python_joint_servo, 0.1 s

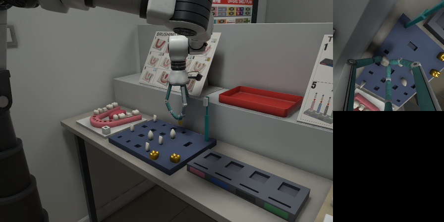R joints 54 72 -73 87 -101 72 33, 465 -443 76, 0 0 -100, -95 31 0, 16, tips 0 -27 200, 7 4 199, -8 4 199. Torso joints 500. Base. Camera -445 -721 466, 88 32 -36, 33 -94 -3
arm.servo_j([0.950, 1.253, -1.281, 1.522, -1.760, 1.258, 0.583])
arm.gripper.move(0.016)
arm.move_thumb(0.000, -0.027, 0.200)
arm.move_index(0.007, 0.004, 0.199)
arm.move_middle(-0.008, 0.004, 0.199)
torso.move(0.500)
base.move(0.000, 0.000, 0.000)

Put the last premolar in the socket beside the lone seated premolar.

arm.servo_j([1.020, 1.209, -1.305, 1.650, -1.794, 1.336, 0.548])
arm.gripper.move(0.002)
arm.move_thumb(0.000, -0.020, 0.199)
arm.move_index(0.002, -0.001, 0.196)
arm.move_middle(-0.002, -0.002, 0.196)
